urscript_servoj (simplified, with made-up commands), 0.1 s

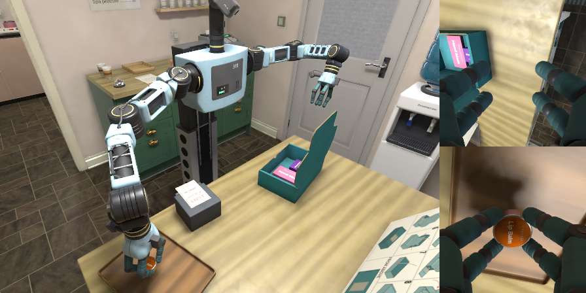R joints 60 76 -64 54 86 -83 -138, 426 -640 67, 0 0 -100, -42 91 0, 19, tips 19 -18 130, 19 17 130, -19 18 130, -19 -18 130. L joints 87 83 -77 111 115 -87 -61, 412 294 215, 0 -42 -91, 0 91 -42, 43, tips 18 30 131, 19 -30 131, -19 -30 130, -19 30 131. Torso joints 734. Base. Camera 812 -763 663, -58 60 -55, 72 70 -1
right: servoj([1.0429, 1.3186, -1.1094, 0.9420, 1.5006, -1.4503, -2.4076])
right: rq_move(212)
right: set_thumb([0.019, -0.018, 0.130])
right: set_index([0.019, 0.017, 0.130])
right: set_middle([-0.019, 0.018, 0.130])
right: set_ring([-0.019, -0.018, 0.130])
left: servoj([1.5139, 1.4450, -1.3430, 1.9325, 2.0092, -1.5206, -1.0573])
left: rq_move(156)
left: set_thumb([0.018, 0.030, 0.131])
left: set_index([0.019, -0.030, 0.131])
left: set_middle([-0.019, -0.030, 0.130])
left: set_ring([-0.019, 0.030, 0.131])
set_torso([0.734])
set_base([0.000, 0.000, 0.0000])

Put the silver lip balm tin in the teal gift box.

right: servoj([1.0812, 1.4020, -1.0760, 1.1968, 1.4941, -1.5495, -2.3168])
right: rq_move(246)
right: set_thumb([0.018, -0.013, 0.129])
right: set_index([0.020, 0.007, 0.126])
right: set_middle([-0.018, 0.009, 0.127])
right: set_ring([-0.018, -0.007, 0.126])
left: servoj([1.5138, 1.4447, -1.3432, 1.9313, 2.0093, -1.5206, -1.0582])
left: rq_move(157)
left: set_thumb([0.018, 0.029, 0.130])
left: set_middle([-0.019, -0.029, 0.131])
